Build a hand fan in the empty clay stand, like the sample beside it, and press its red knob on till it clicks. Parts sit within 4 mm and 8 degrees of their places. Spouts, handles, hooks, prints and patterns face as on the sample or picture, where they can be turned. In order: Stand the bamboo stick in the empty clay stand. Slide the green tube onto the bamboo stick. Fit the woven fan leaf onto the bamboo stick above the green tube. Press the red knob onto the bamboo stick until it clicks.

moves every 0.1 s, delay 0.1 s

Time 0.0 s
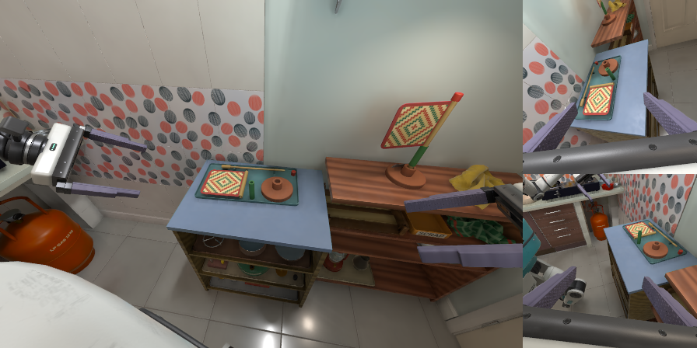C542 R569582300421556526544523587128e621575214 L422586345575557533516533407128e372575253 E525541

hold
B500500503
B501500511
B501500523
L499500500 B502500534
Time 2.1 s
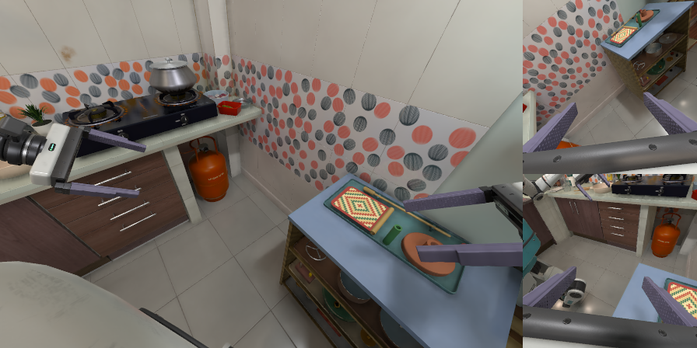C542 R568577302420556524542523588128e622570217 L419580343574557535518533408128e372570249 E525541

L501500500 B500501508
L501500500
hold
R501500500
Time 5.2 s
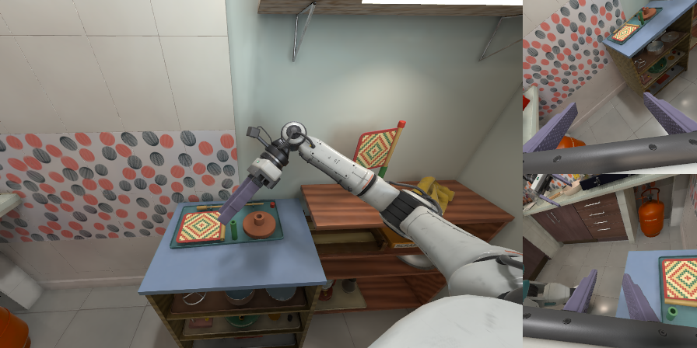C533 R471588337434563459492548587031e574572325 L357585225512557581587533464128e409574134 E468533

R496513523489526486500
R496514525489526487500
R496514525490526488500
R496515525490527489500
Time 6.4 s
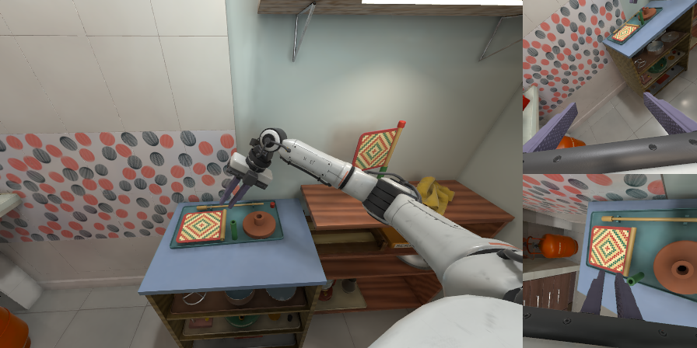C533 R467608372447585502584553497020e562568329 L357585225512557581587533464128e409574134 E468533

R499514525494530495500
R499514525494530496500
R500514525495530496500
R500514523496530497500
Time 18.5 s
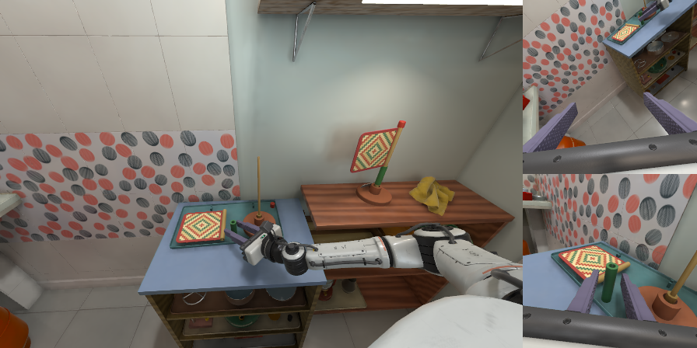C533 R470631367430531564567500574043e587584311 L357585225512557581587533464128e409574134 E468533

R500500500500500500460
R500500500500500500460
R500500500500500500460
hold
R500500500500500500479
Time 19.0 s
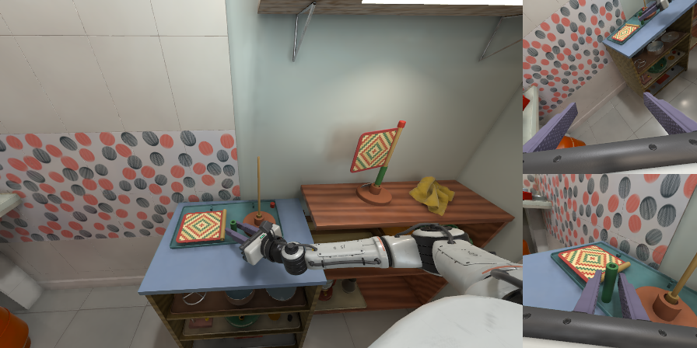C533 R470631367430531564567500574021e587584311 L357585225512557581587533464128e409574134 E468533

hold
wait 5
R500495500
R500488500
R500477502500501500500
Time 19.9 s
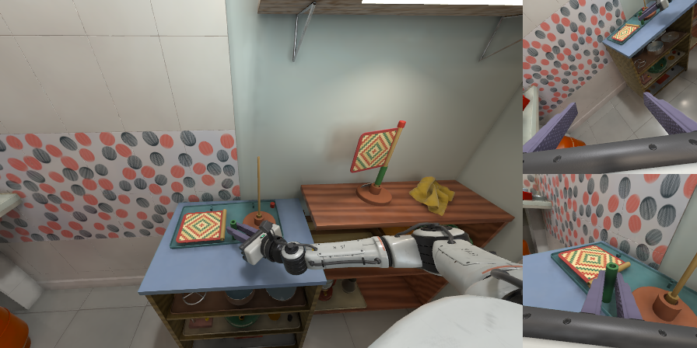C533 R470629367430531564567500574019e587583312 L357585225512557581587533464128e409574134 E468533

R501466504501502500500
R502454507501505501500
R503445509501509501500
R505441509501510501500
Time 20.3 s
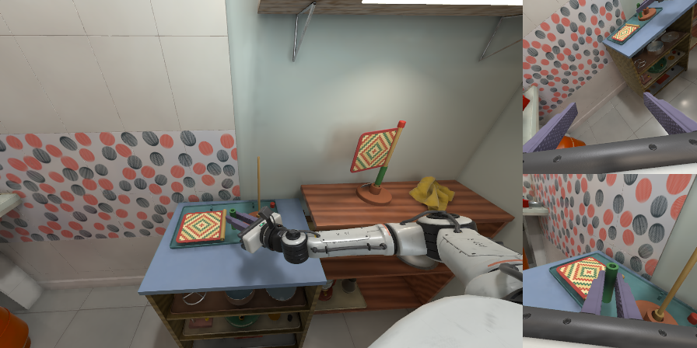C533 R471612369433529568572500570019e588576316 L357585225512557581587533464128e409574134 E468533

R507441510502511501500
R509441510501511501500
R511441510500510501500
R514441511500510500500
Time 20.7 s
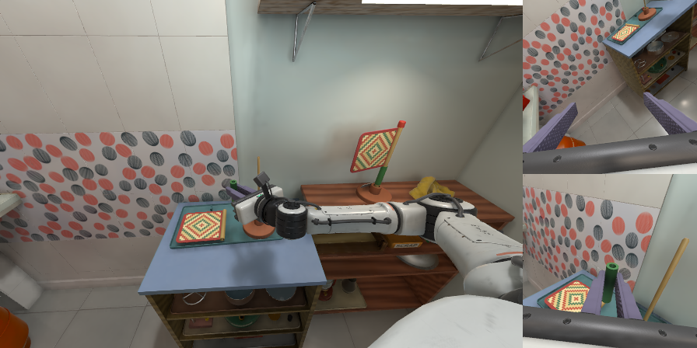C533 R473589373444528578581500559019e587570320 L357585225512557581587533464128e409574134 E468533

R516443511500510500500
R520445511500511500500
R525447511500512499500
R528456511499511499500
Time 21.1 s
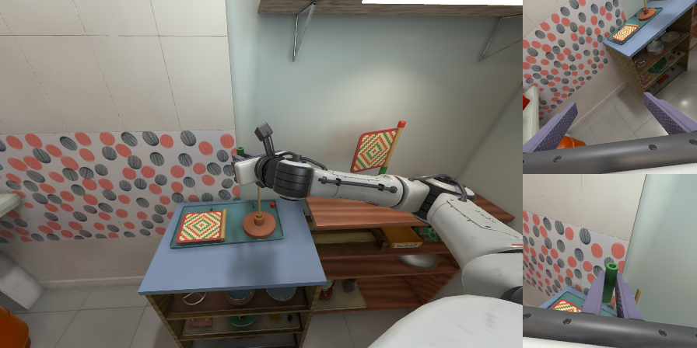C533 R482561378458528586590500543019e582560326 L357585225512557581587533464128e409574134 E468533

R527469511498510499500
R521485509499508499500
R513497505500505499500
R506501503
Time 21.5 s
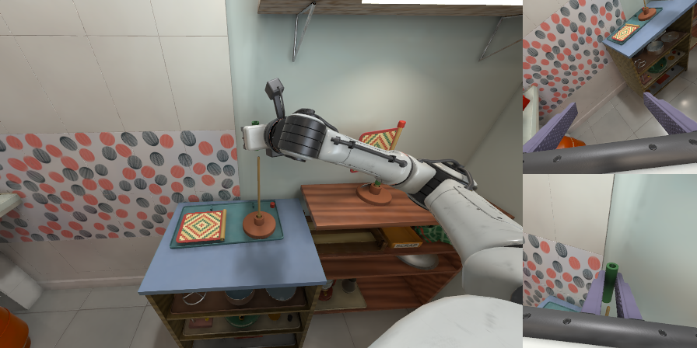C533 R493549382471531590595499531019e582556327 L357585225512557581587533464128e409574134 E468533

hold
hold
hold
R500501499
R500504499
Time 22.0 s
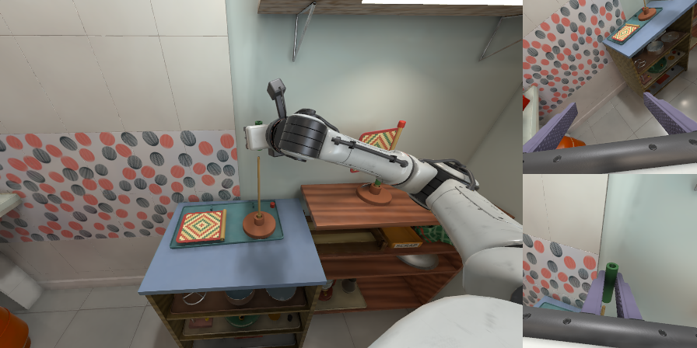C533 R493550382472531591595499530019e583556326 L357585225512557581587533464128e409574134 E468533

R500505500
R499506500
R499506500
R499505500
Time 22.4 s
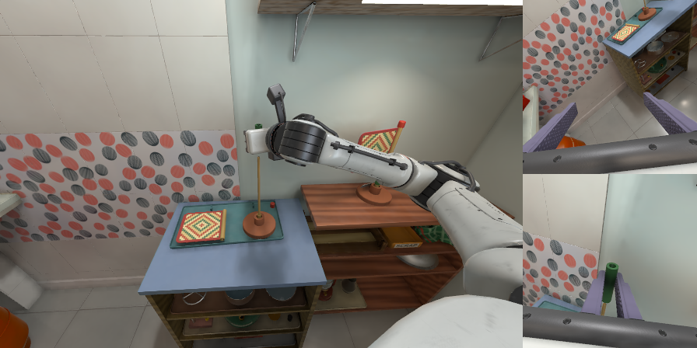C533 R493552382471531591595499530019e583557326 L357585225512557581587533464128e409574134 E468533

R500505500499500500500
R500505500
R500506500
R500506500
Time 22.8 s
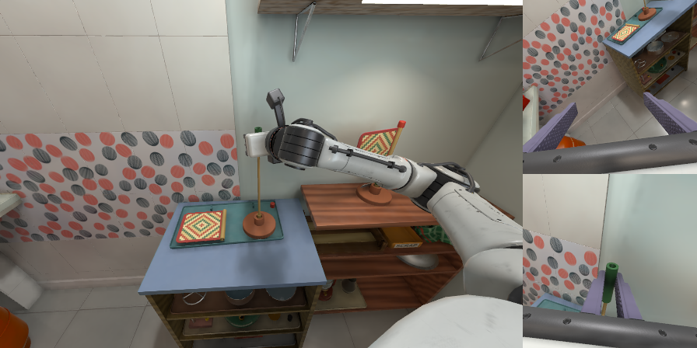C533 R493554382471531591595499530019e583557326 L357585225512557581587533464128e409574134 E468533

R500505500
R500505500
R500506500
R500506500
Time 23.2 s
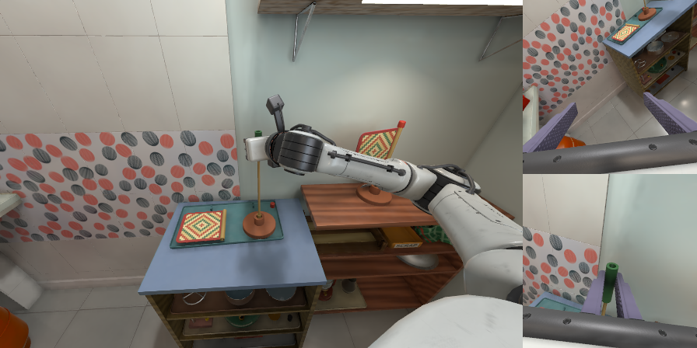C533 R493557382471531591595499530019e584558325 L357585225512557581587533464128e409574134 E468533

R500504500
R500502500
hold
hold
hold
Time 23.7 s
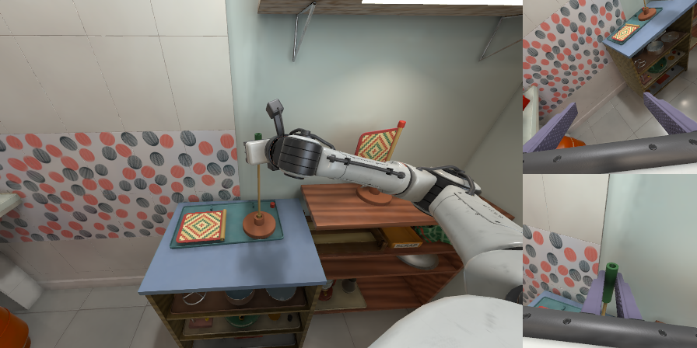C533 R493558382471532590595499530019e584559325 L357585225512557581587533464128e409574134 E468533

R500504500
R500509500
R500518500
R500527500
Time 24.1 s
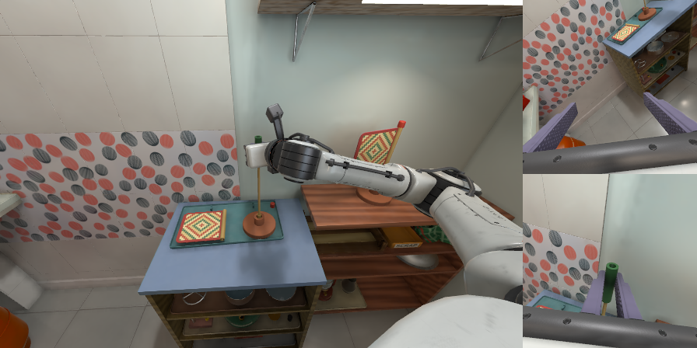C533 R493563382471532591595499530019e585560324 L357585225512557581587533464128e409574134 E468533

R500536500
R501541500
R501544500
R500544499
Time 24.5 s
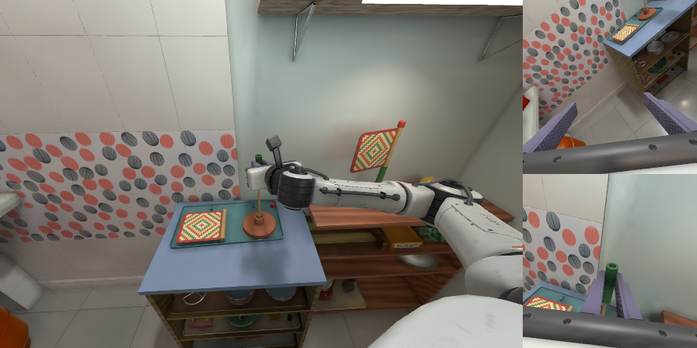C533 R493580382472531591595499530019e587566321 L357585225512557581587533464128e409574134 E468533

R499544499e501512495
R500544500
R500544500
R500542500
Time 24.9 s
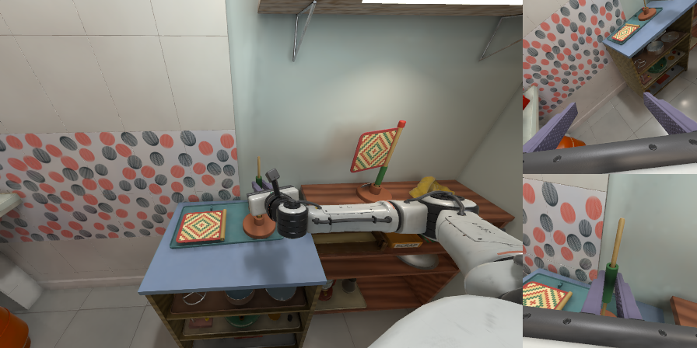C533 R493600382472531591595499530019e587572319 L357585225512557581587533464128e409574134 E468533

R500536499
R501529499
R500522499500500500500
R500514500
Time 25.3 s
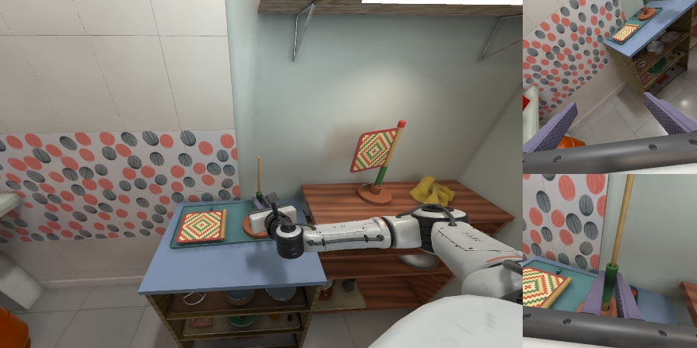C533 R493613382471531591595499530019e586577317 L357585225512557581587533464128e409574134 E468533

R500508500
R500504500
R500502500
hold
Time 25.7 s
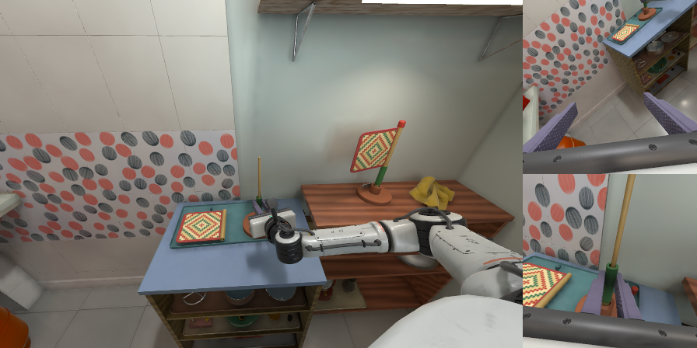C533 R493616382471531591595499530019e586578316 L357585225512557581587533464128e409574134 E468533

hold
R500500500500500500524
hold
hold
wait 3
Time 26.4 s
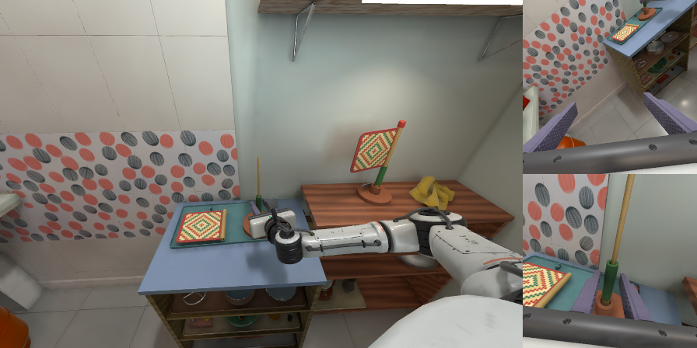C533 R493616382471531591595499530043e586578316 L357585225512557581587533464128e409574134 E468533

hold
R502498495
R503497489
R505497481497500500500
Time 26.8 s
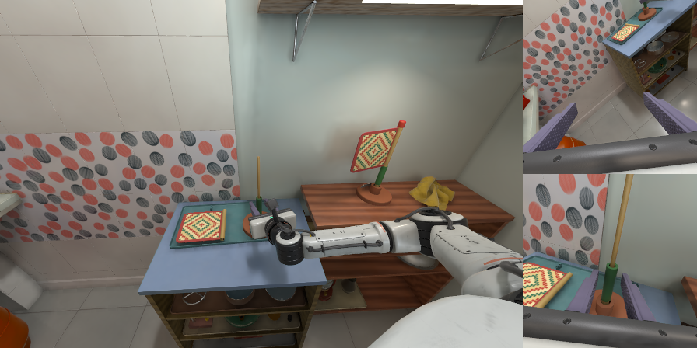C533 R494615380471531591595499530043e586578316 L357585225512557581587533464128e409574134 E468533

R505498474492501500500
R497501475485502501500
R487506480480503503484
R476509488477503504500
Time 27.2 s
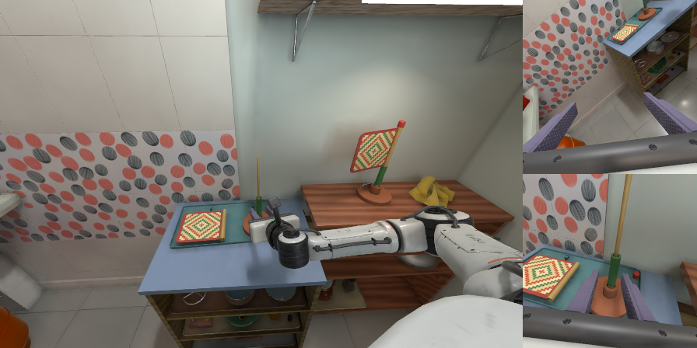C533 R492616370473549583596507527043e586577317 L357585225512557581587533464128e409574134 E468533

R467510496477502504500
R462510501477502504500
R459510502477501504500
R460511503476500503500
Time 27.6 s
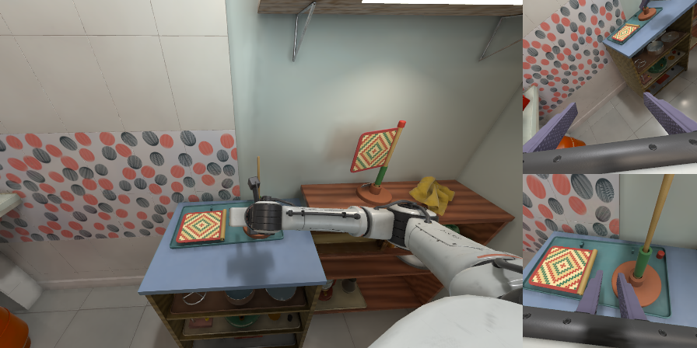C533 R476620369472573562596521519027e570579323 L357585225512557581587533464128e409574134 E468533

R463511502476499503500
R470510501479499503500
R478510500483499503500
R487510500489499502500
